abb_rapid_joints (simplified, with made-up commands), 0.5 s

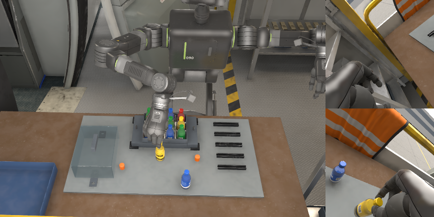R joints 118 33 -98 88 -111 78 -110, 629 -164 152, 7 -1 -100, 97 -23 7, 2, tips 15 33 124, 16 57 126, 7 44 65, -10 41 58, -21 40 52. L joints 139 91 -94 115 89 -87 24, 401 432 211, 6 0 -100, -100 1 -6, 20, tips 15 -22 124, 15 -72 126, 7 -43 74, -10 -40 66, -21 -39 59. Torso joints 205. Base. Camera 1337 -132 1087, -69 -2 -73, -3 100 0
T_ROB_R: MoveAbsJ [117.5,33.2,-97.7,87.5,-111.5,78.2,-109.9], v10, fine, tool0;
T_ROB_R: g_MoveTo 2.2;
T_ROB_R: Set_thumb [14.6,33.4,124.4];
T_ROB_R: Set_index [15.8,57.5,125.7];
T_ROB_R: Set_middle [6.7,43.8,65.1];
T_ROB_R: Set_ring [-9.6,40.7,57.6];
T_ROB_R: Set_little [-21.4,40.1,52.4];
T_ROB_L: MoveAbsJ [139.0,91.0,-93.7,115.0,89.1,-87.4,23.8], v10, fine, tool0;
T_ROB_L: g_MoveTo 20.4;
T_ROB_L: Set_thumb [15.4,-22.2,124.1];
T_ROB_L: Set_index [15.4,-71.9,125.7];
T_ROB_L: Set_middle [6.6,-43.3,73.7];
T_ROB_L: Set_ring [-9.8,-40.4,65.9];
T_ROB_L: Set_little [-21.0,-39.4,59.4];
Set_torso [204.7];
Set_base [0.0,0.0,0.0];

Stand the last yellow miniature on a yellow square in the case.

T_ROB_R: MoveAbsJ [126.2,37.2,-97.7,106.8,-105.8,96.4,-86.7], v300, fine, tool0;
T_ROB_R: g_MoveTo 0.2;
T_ROB_R: Set_thumb [16.8,48.0,119.5];
T_ROB_R: Set_index [18.9,43.3,120.6];
T_ROB_R: Set_middle [6.7,44.2,63.3];
T_ROB_R: Set_ring [-10.4,42.7,55.9];
T_ROB_R: Set_little [-21.3,40.9,51.5];
T_ROB_L: MoveAbsJ [139.1,90.9,-93.7,114.9,89.1,-87.4,23.8], v10, fine, tool0;
T_ROB_L: g_MoveTo 20.3;
T_ROB_L: Set_thumb [15.4,-22.3,124.1];
T_ROB_L: Set_index [15.9,-71.8,124.9];
T_ROB_L: Set_middle [6.5,-43.5,73.5];
T_ROB_L: Set_ring [-9.8,-40.4,65.4];
T_ROB_L: Set_little [-21.7,-39.4,58.9];
Set_base [0.1,0.1,0.0];
